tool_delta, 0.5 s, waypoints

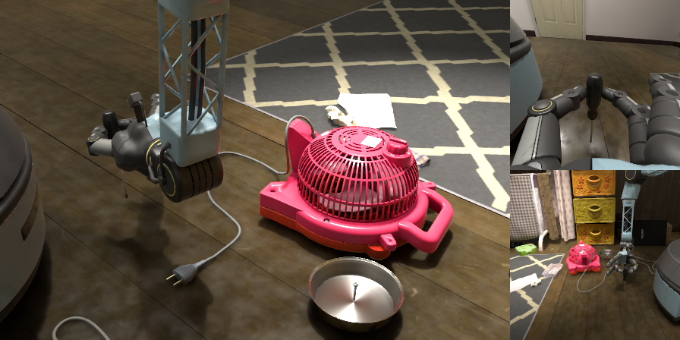R -263 543 1006, -59 16 79, 79 -3 61, 23, tips 0 -26 175, 30 99 175, 0 20 177, -30 99 175. Camera 707, 1 53 85, 100 -1 0

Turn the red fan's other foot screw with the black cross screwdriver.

R480500486495533503485t500516494i500500500m500477490r500500500
